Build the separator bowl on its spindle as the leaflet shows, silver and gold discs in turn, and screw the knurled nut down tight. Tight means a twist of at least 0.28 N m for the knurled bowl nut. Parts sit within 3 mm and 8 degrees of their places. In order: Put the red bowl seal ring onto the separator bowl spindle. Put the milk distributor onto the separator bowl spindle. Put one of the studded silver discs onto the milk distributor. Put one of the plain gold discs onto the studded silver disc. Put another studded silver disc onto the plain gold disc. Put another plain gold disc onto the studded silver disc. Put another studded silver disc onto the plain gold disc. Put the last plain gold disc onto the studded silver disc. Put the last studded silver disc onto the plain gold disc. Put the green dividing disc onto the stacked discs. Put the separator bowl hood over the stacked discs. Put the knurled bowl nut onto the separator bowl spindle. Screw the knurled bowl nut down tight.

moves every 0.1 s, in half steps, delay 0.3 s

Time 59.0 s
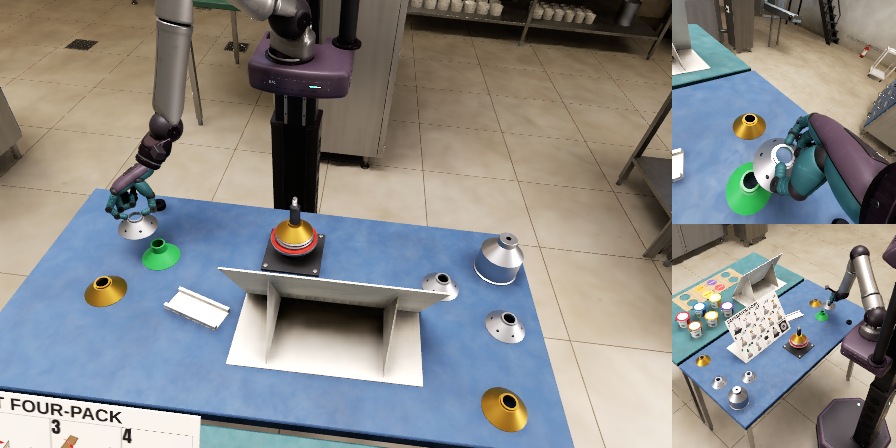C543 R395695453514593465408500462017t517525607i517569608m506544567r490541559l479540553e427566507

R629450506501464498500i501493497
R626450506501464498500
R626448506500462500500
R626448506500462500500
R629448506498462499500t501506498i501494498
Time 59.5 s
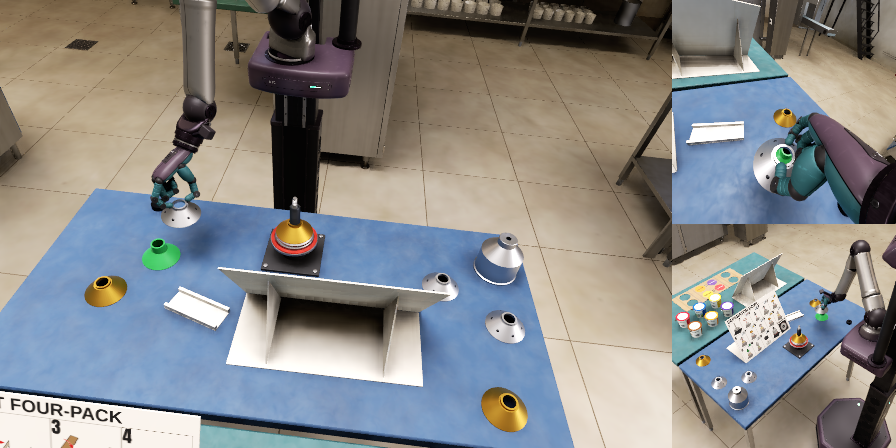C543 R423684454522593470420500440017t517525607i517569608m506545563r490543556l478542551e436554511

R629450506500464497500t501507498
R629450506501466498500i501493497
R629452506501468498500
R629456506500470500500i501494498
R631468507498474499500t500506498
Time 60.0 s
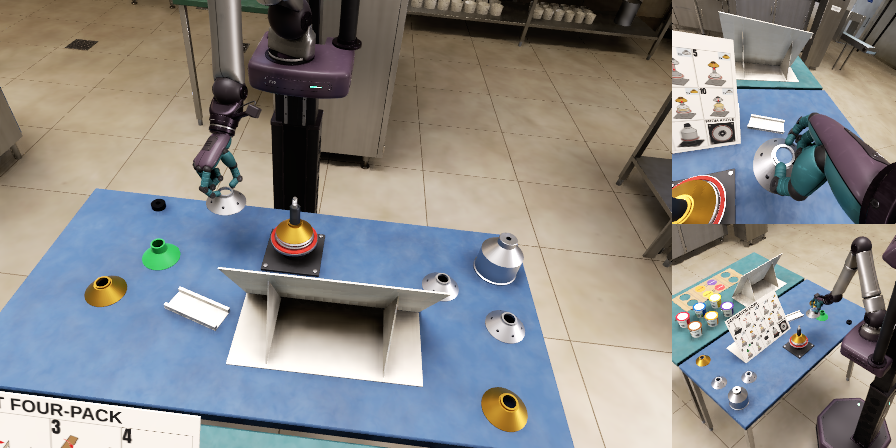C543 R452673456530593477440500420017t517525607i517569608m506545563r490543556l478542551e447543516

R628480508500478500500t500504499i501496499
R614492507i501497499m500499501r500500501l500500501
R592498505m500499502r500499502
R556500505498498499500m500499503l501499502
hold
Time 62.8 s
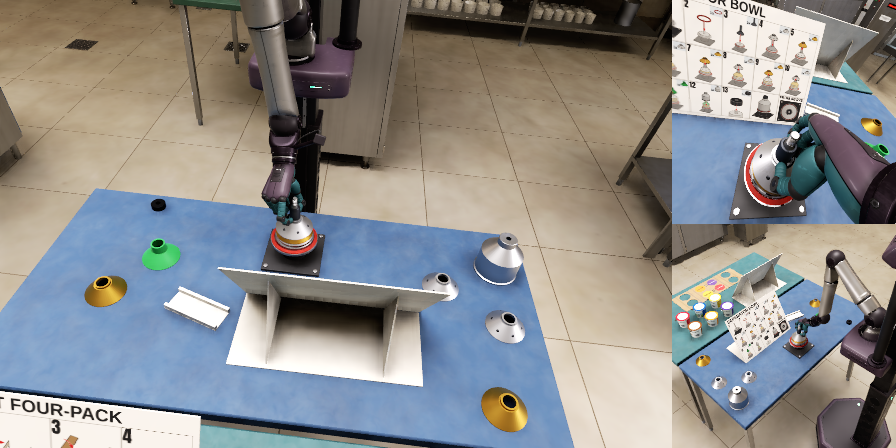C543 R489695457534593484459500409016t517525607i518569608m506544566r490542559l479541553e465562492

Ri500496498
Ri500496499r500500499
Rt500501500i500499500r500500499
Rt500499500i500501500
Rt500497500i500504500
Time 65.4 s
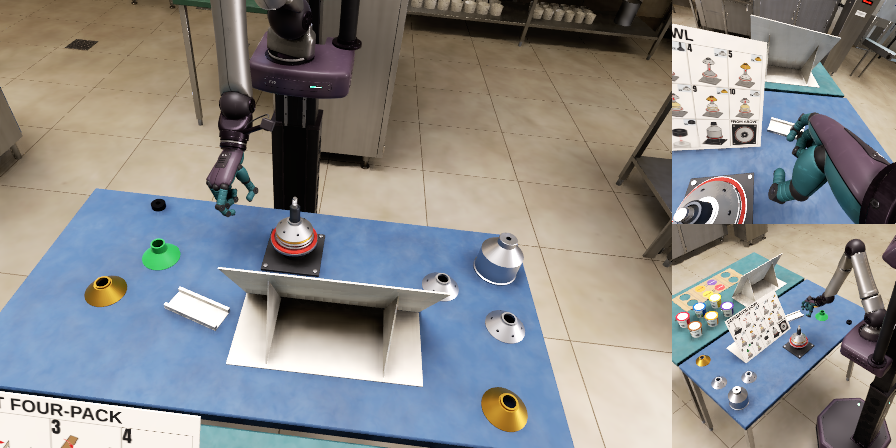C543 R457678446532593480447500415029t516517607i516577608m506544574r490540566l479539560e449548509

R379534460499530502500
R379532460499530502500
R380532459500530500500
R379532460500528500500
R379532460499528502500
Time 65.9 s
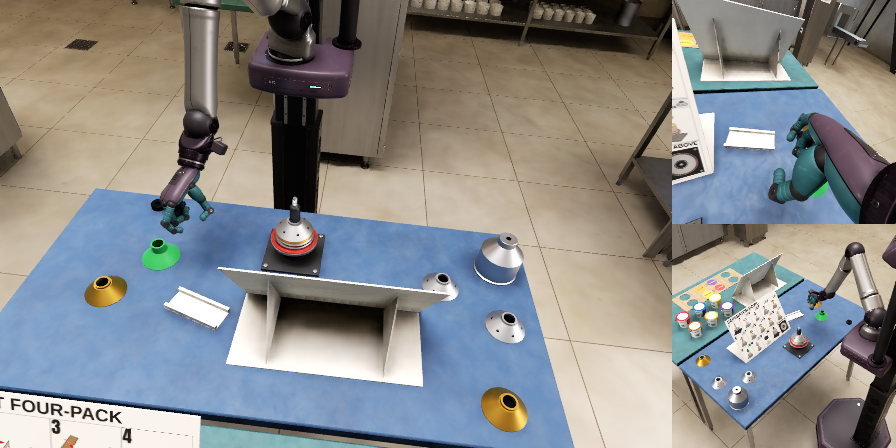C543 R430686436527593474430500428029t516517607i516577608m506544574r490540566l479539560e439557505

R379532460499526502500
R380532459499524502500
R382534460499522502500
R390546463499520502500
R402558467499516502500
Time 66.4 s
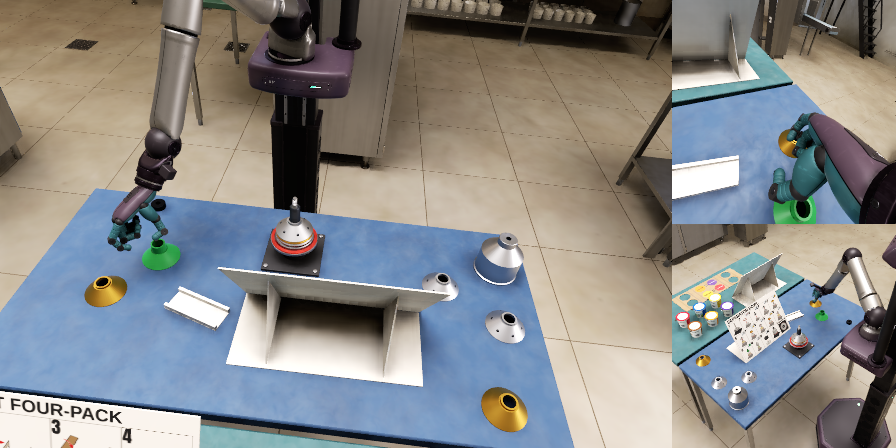C543 R403694427521593469417500445029t516517607i516577608m506544574r490540566l479539560e433569500

R430568476
R460566487
R485546496
R497522500
hold
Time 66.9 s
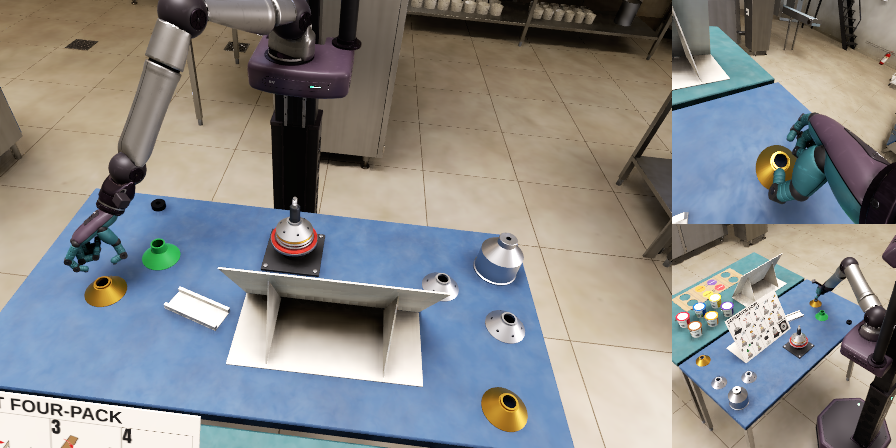C543 R381706419517593466411500455029t516517607i516577608m506544574r490540566l479539560e428587496

hold
hold
hold
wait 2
R503498502
hold
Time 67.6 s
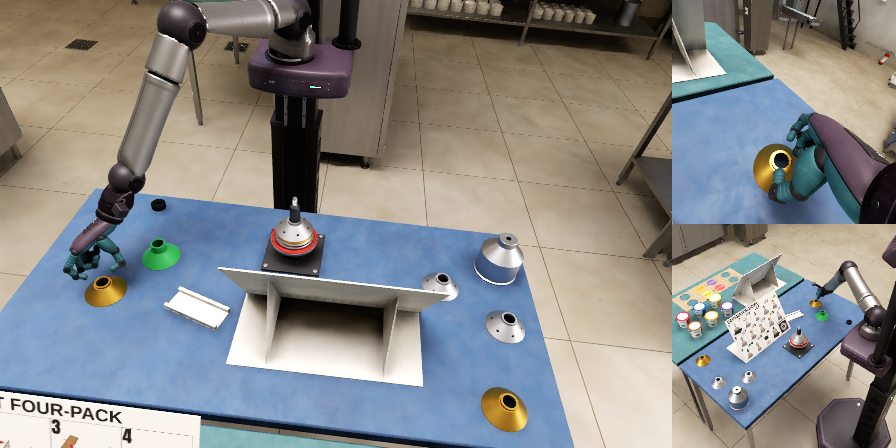C543 R380710419517593466411500455029t516517607i516577608m506544574r490540566l479539560e427594495

hold
R502498501
hold
hold
R500514503
R500530503
R499538502
R499534502
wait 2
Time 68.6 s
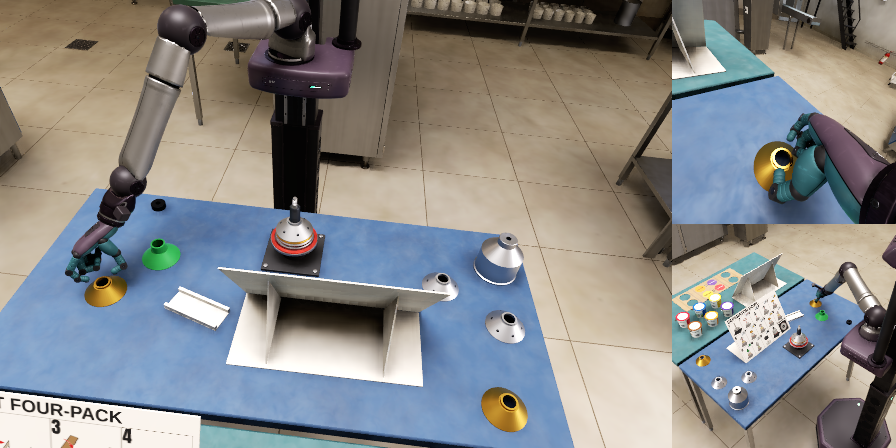C543 R380714419517593466411500455029t516517607i516577608m506544574r490540566l479539560e426596495

R502500501
hold
hold
Rt501513499i501488500
hold
Rt501505500i500500499
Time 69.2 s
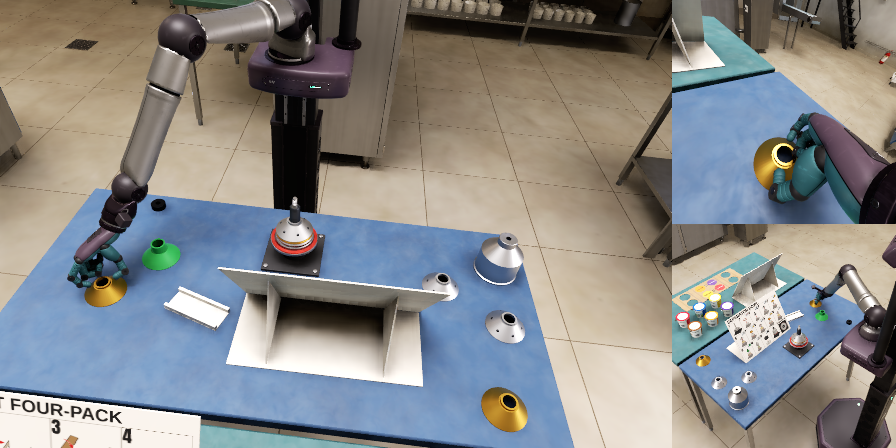C543 R380717419517593466411500455029t516517607i516577608m506544574r490540566l479539560e426600495

Rt500500499i500500499m500500499r500500499l500500499
Rt500502498i500497498m500500497r500500497l500500497
Rt500504498i501494498m500500497l501500497
Rt501505498i501494498m500500497r500500497
Rt501506498m500500497r500500497l501501497
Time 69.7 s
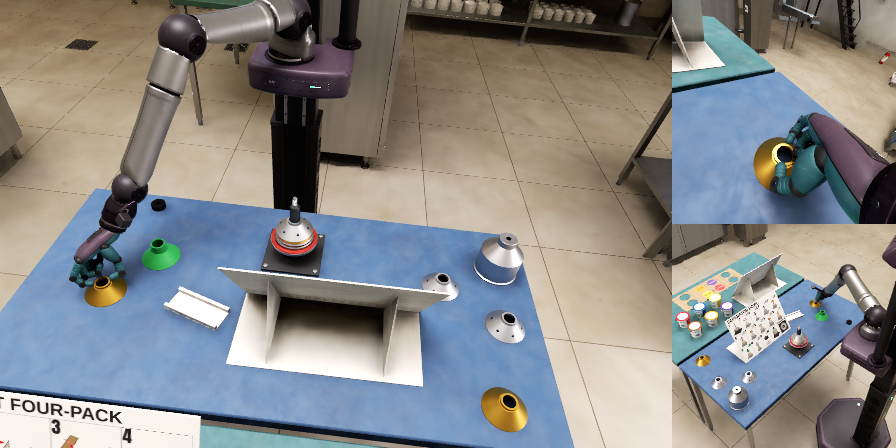C543 R380717419517593466411500455017t517525606i517570607m506544573r490540565l479539558e426600495

R502486501m500500497
R503466502m500500497r500500497l500500498
R512438507m500500497r500500497l500500498
R530414513
R556402523500496500500i501494498m500500497r500501498l500501498
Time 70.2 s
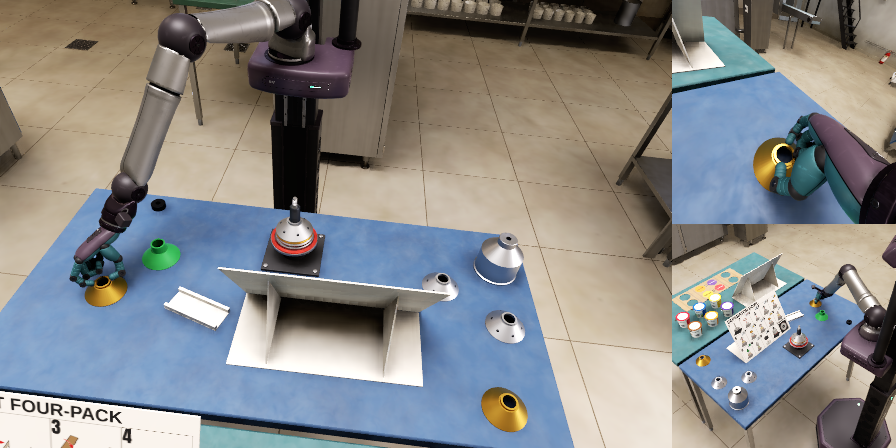C543 R380716419517593466411500455017t517525606i517570607m506544569r490540561l479540554e426600495

R584410532500490500500
R605426540503484500500
R618440543501480498500m500501498r499501499l500501499
R624446545501476498500
R624450545500474500500
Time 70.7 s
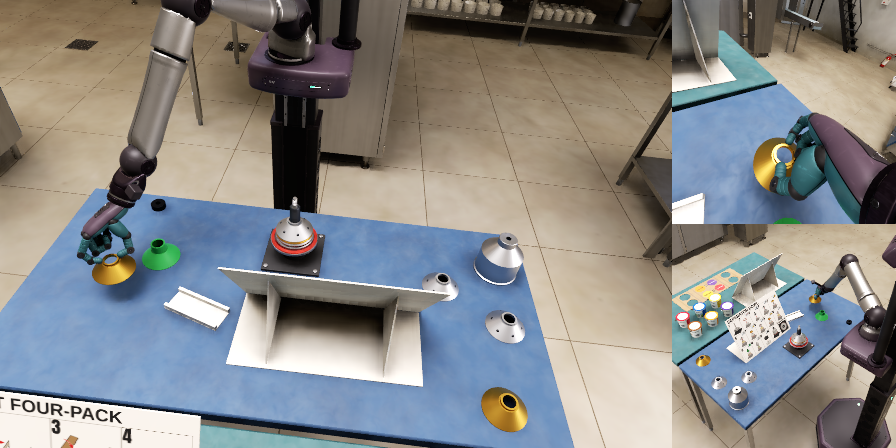C543 R390699422518592466412499452017t517525606i517570607m507544564r491541557l479540552e430581496

R624450545500472500500r500501499l500501500
R624450545501472498500
R624450545501470498500
R627450545501470498500
R624450545500470500500
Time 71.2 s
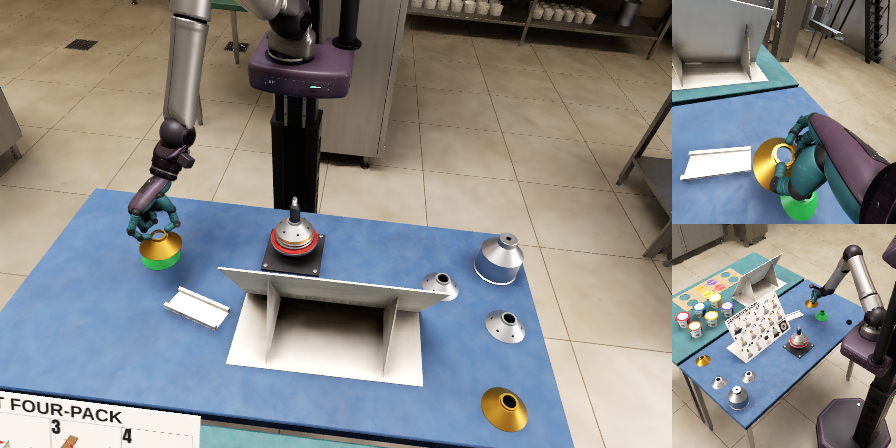C543 R417687432523593470422499437018t517525606i517570607m507545563r490542556l478542551e437563502

R625450543501470498500
R623450544501470498500
R624448545500472497500
R624450545498474499500
R626454546500474500500
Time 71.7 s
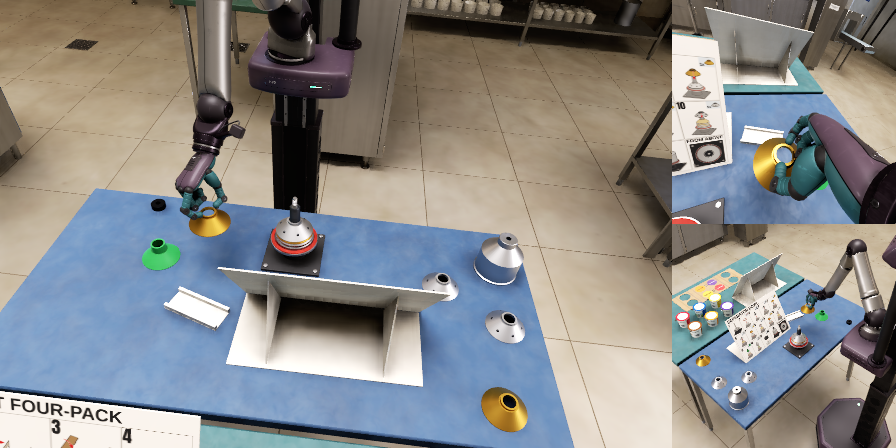C543 R445676441529593477438500422018t517525606i517570607m507545563r490542556l478542551e445549510

R627462545500478500500
R627474545501480498500
R617486542501486498500t500504499i501496499
R600496537t499502499i500497499m500500501r500500501
R571500529500496500500m500500502l501499501
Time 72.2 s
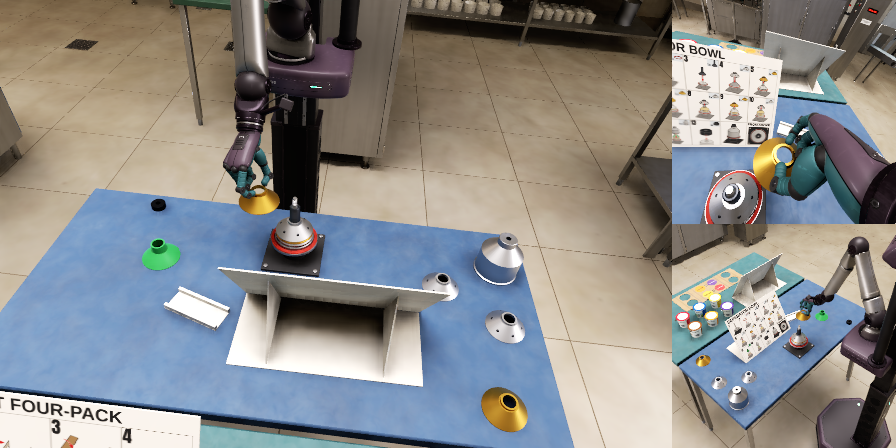C543 R475666452533593483455499411018t517525606i517570607m507545563r490542556l478542551e460537517

R538500516m500500503r500500502l501499502
hold
hold
hold
hold
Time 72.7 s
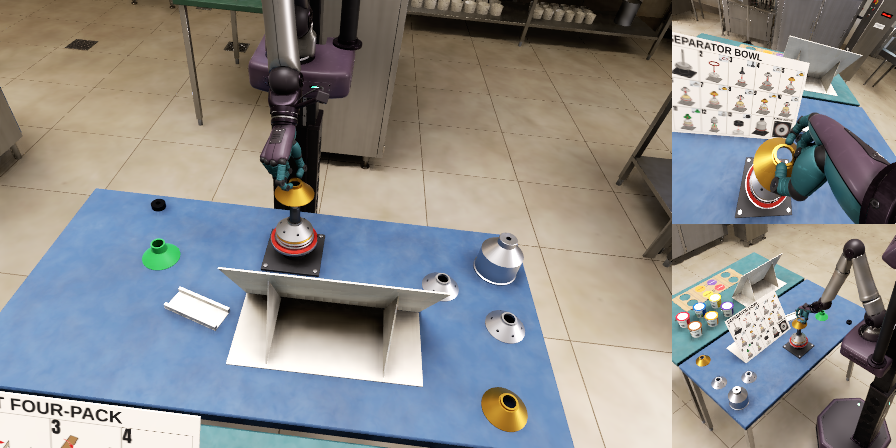C543 R490666457534593484458500409018t516525606i517570607m506545565r490542558l479541552e470536517

hold
hold
Rm500499501r500499501l500499501
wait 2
R499528502
R499560502
R498586503
R496592502
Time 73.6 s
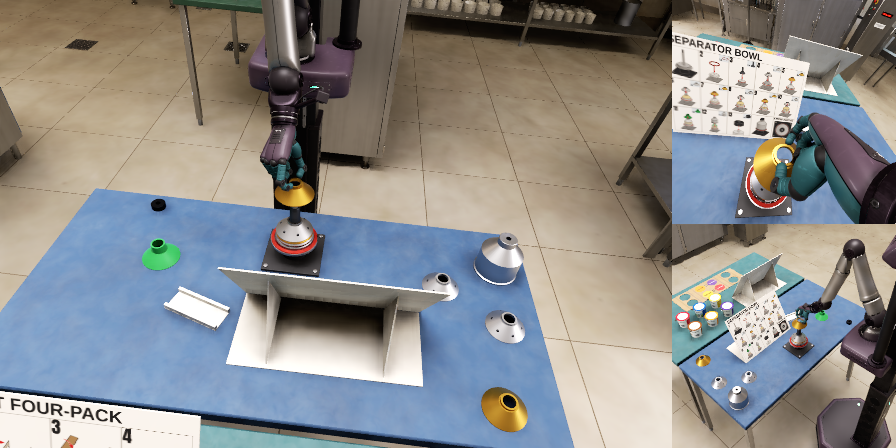C543 R490667457534593484459500409017t516525606i517570607m507544567r490541559l478540554e469537516

R498588503
R498580503
R499570504
R498558503
R498538503
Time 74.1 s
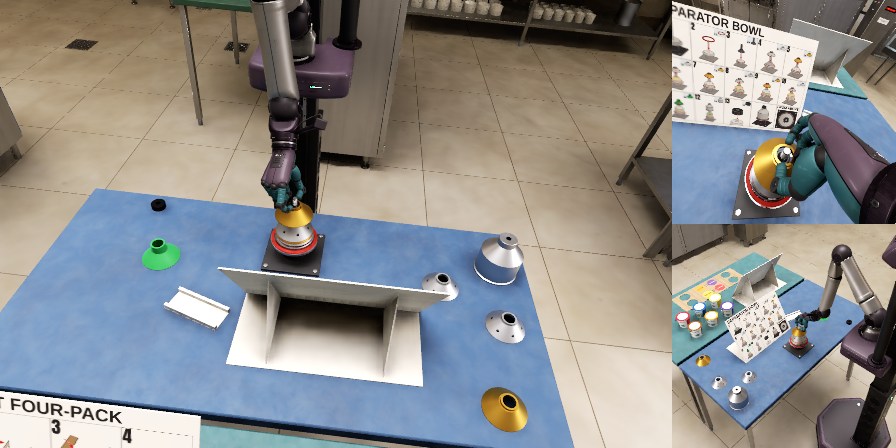C543 R490684457534593485459500409017t516525606i517570607m507544567r490541559l478540554e467550501

Rt501503499
hold
hold
R500500503
hold
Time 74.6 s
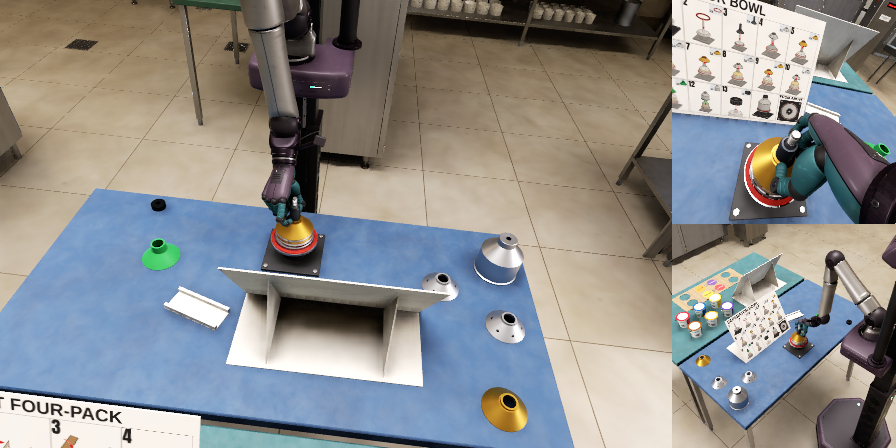C543 R489694457534593484458500409017t517524606i517570607m507544567r490541559l478540554e465561493

Rt500502500i500499500
Rt499500500i500499500
Rt500498500i500502500
Rt500495501i500505500
Rt499493500i499507500m500500502r500500502l500500501
Rm500500505l500500503
Rm500500506
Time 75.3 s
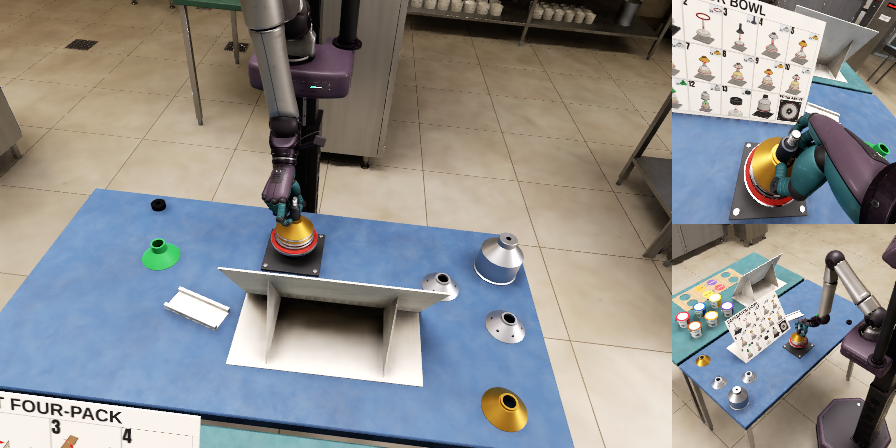C543 R489694457534593484458500409018t517524606i517570607m507544567r490541559l478540554e465561493

Rt500499500m500500506r500500502l500500503
R500486500
R500462500i500500501m500500504r500500502
R500434500r500500502l501500501
R502408501m499500502r500500502
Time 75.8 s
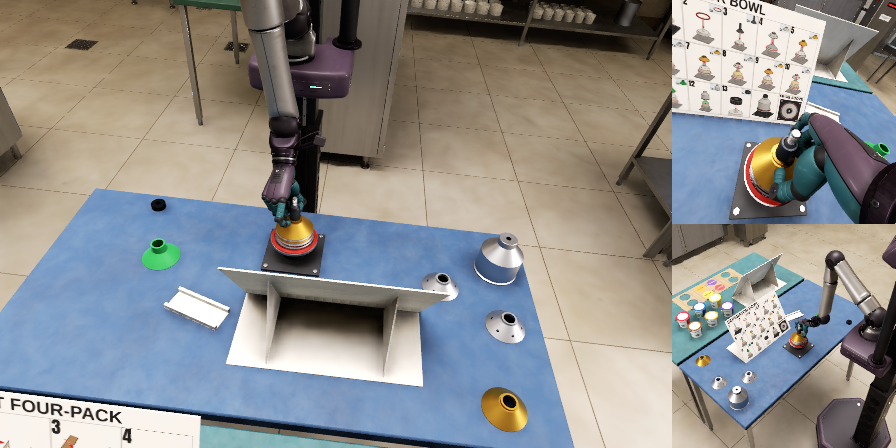C543 R489694457534593484458500409028t516517606i516577607m506543573r490541562l478540557e465560493

R502396501
R500394503m500500498r500499501l500499501
R499416502r500499501
R499450502
hold
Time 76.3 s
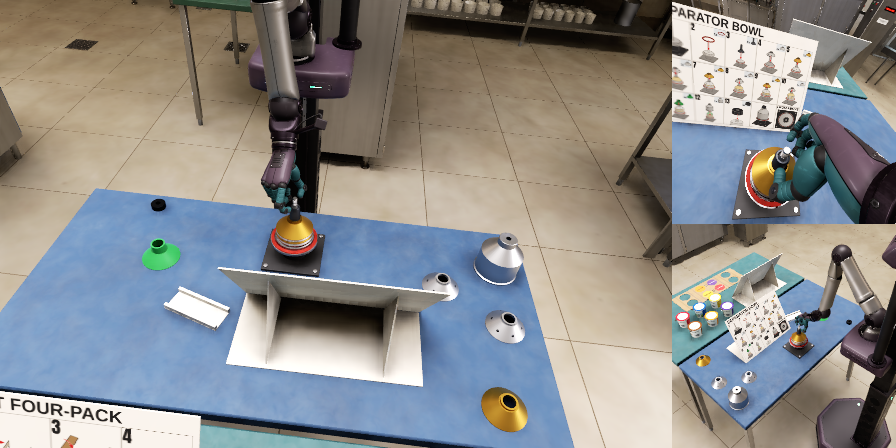C543 R490678457534593484458500409028t516517606i516577608m506543577r490541565l479540559e468543507

hold
hold
hold
B500502500
B502509500
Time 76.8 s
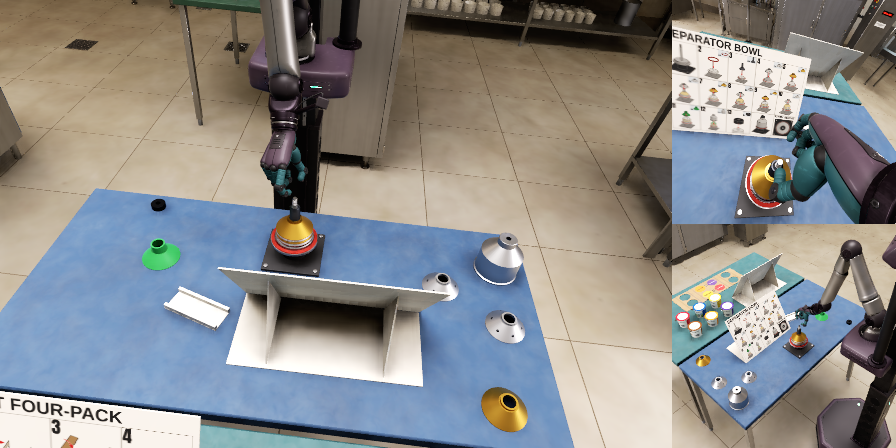C543 R490669457534593485459500409028t516517606i516577608m506543575r490540566l479539560e469538514

B504519500
B507530500
B509539500
B511547500
B512554500
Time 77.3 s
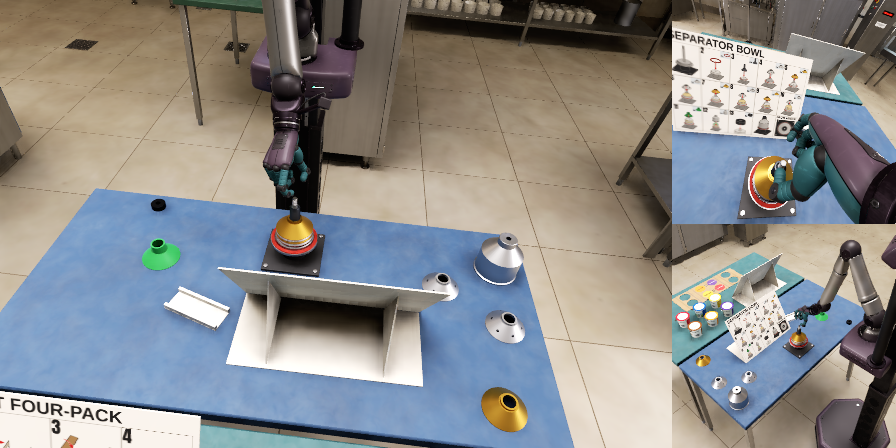C543 R494669456534593485459500409028t516517606i516577608m506543575r490540566l479539560e476538511

B513559500
B514563501
B514565501
B514565500
B514564500
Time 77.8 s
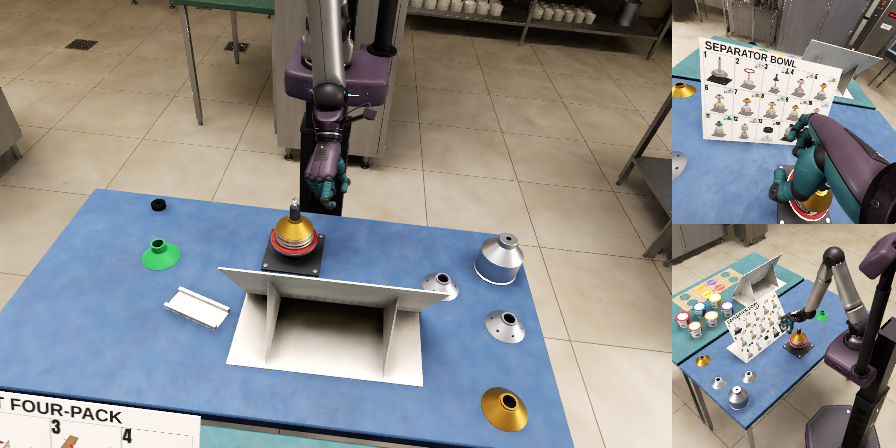C543 R519669448534593485459500409028t516517606i516577608m506543575r490540566l479539560e498538504

B514562500
B513557500
B511551500
B509544500
B508536500
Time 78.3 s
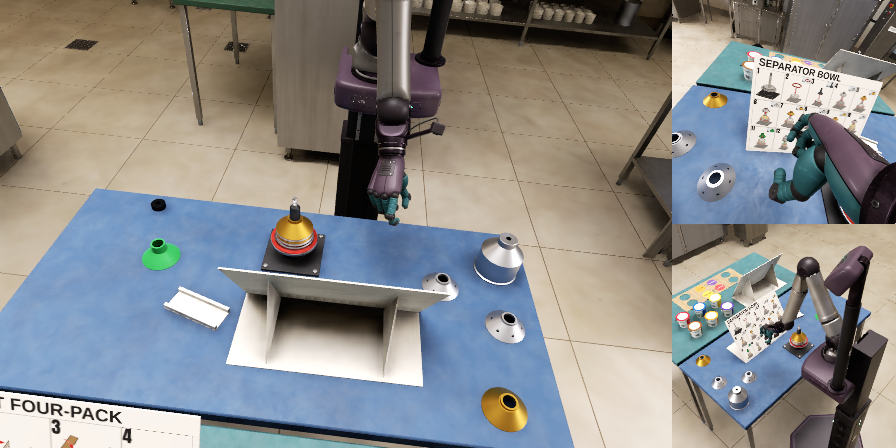C543 R553669437534593485459500409028t516517606i516577608m506543575r490540566l479539560e532538493

B506527500
B504517500
hold
hold
hold
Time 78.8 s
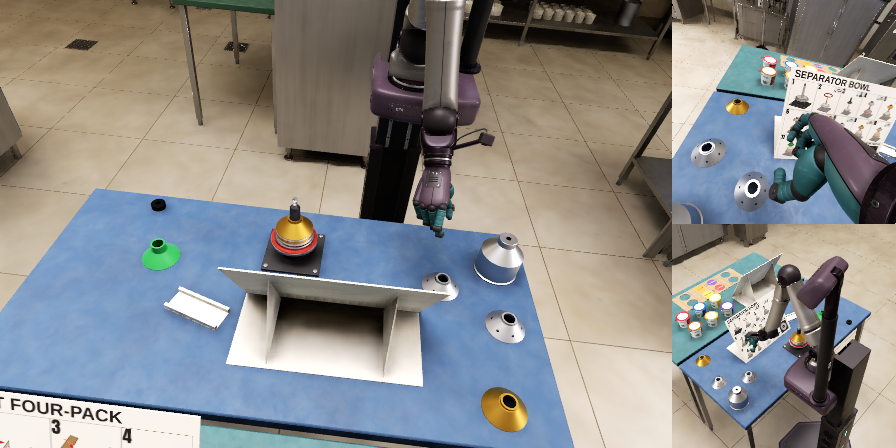C543 R575669430534593485459500409028t516517606i516577608m506543575r490540566l479539560e554538487

hold
hold
hold
hold
hold
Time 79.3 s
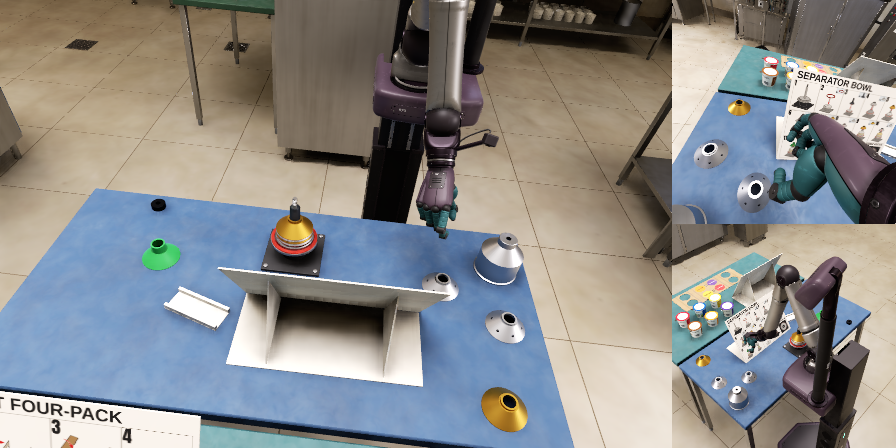C543 R576669430534593485459500409028t516517606i516577608m506543575r490540566l479539560e556538486

R505522506500498500500
R513550510
R520580513500494500500
R525596514500492500500
R525606517500490500500
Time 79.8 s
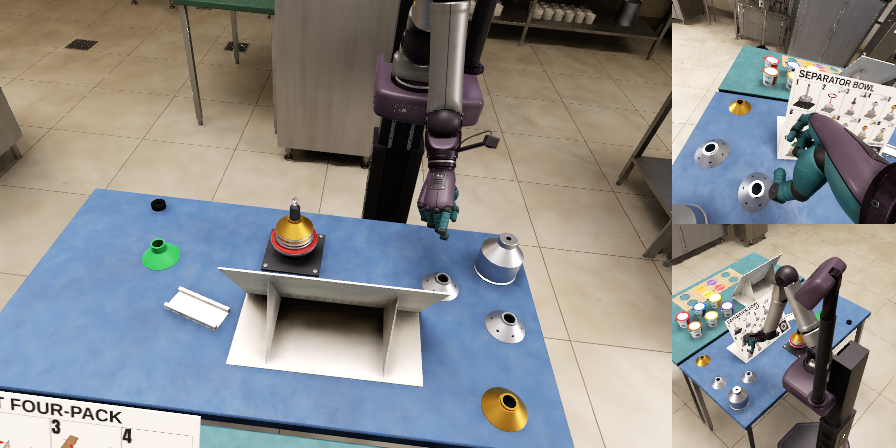C543 R577671430534593485459500409028t516517606i516577608m506543575r490540566l479539560e556539485

R525610517498490499500
R522612517498490499500
R517608513498492499500
R511594509500494500500
R505574506
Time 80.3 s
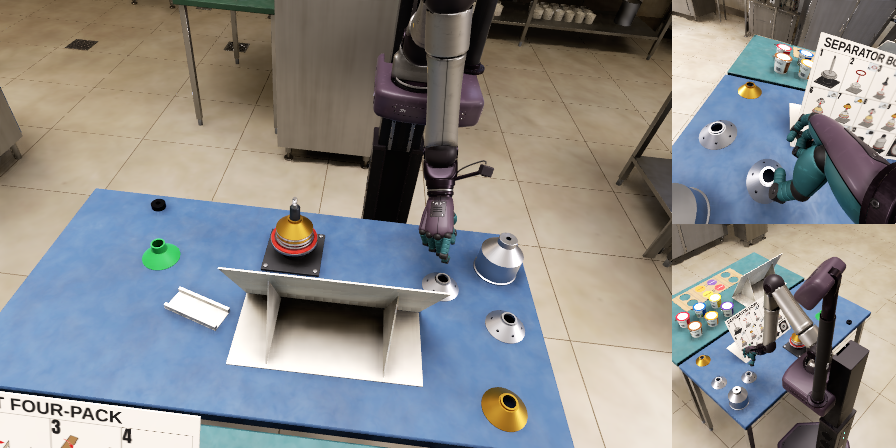C543 R583696433535593487466500406028t516517606i516577608m506543575r490540566l479539560e555563463

R502544504499498502500
R499520504
hold
hold
hold
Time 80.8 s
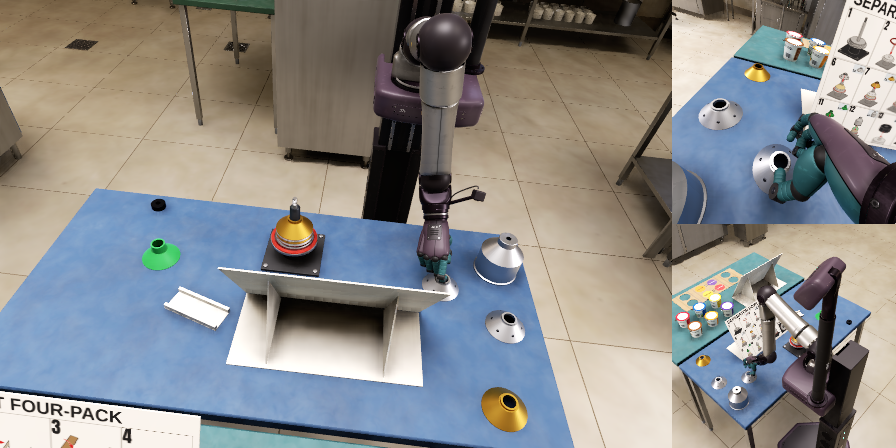C543 R585710434536593488468500405028t516517606i516577608m506543575r490540566l479539560e555578456

R499516502
R499530502
R499538502
R499534502
R498522503
hold
